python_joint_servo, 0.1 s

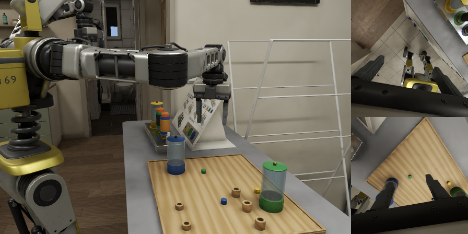R joints 81 76 -78 97 -92 94 -5, 419 -422 174, 0 0 -100, 44 -90 0, 72. L joints 135 50 -101 118 127 -98 68, 320 180 361, 0 0 -100, 0 -100 0, 110. Torso joints 478. Base. Camera -294 -958 414, 69 68 -25, 70 -71 0
right.servo_j([1.421, 1.318, -1.356, 1.688, -1.601, 1.643, -0.089])
right.gripper.move(0.072)
left.servo_j([2.361, 0.867, -1.759, 2.054, 2.214, -1.712, 1.185])
left.gripper.move(0.110)
torso.move(0.478)
base.move(0.000, 0.000, 0.000)

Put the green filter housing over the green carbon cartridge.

right.servo_j([1.396, 1.415, -1.346, 1.622, -1.596, 1.622, -0.399])
